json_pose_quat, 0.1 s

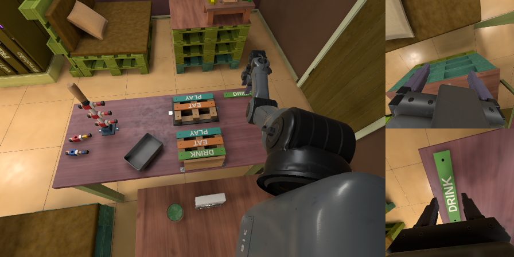R 122 -840 58, 0 0 -100, -43 90 0, 56. L 609 250 111, 0 0 -100, 0 -100 0, 94. Base. Head -71 60. Camera 182 -63 829, 16 -47 -87, -94 -33 0
{"right": {"position": [0.122, -0.840, 0.058], "rotation": [0.002, 0.220, -0.976, 0.002], "gripper": 0.056}, "left": {"position": [0.609, 0.250, 0.111], "rotation": [0.000, 1.000, 0.000, 0.000], "gripper": 0.094}, "base": [0.000, 0.000, 0.000], "head": [-1.235, 1.054]}

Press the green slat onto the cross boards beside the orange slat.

{"right": {"position": [0.121, -0.840, 0.043]}}
